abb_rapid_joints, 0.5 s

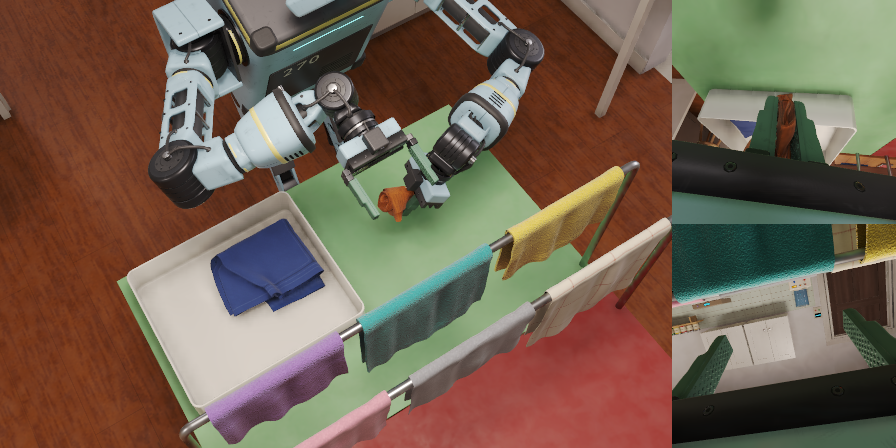R joints 122 34 -74 113 33 -86 -109, 606 -124 1271, 96 2 -26, -2 100 -2, 110. L joints 92 21 -72 93 90 -78 141, 473 -20 944, -13 -47 -87, 96 -27 0, 13. Torso joints 443. Base. Camera 1141 -527 2372, -43 22 -87, 52 85 -4
T_ROB_R: MoveAbsJ [121.5,34.1,-73.9,113.4,33.0,-86.4,-108.8], vmax, fine, tool0;
T_ROB_R: g_MoveTo 110.0;
T_ROB_L: MoveAbsJ [92.0,21.5,-71.8,93.2,89.7,-77.7,140.9], vmax, fine, tool0;
T_ROB_L: g_MoveTo 13.4;
Set_torso [443.1];
Set_base [0.0,0.0,0.0];

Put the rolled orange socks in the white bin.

T_ROB_R: MoveAbsJ [121.6,34.0,-74.0,113.3,33.0,-86.4,-108.8], vmax, fine, tool0;
T_ROB_R: g_MoveTo 109.5;
T_ROB_L: MoveAbsJ [92.0,21.5,-71.8,93.2,89.8,-77.7,140.9], vmax, fine, tool0;
T_ROB_L: g_MoveTo 9.9;
Set_base [0.0,-15.5,0.0];
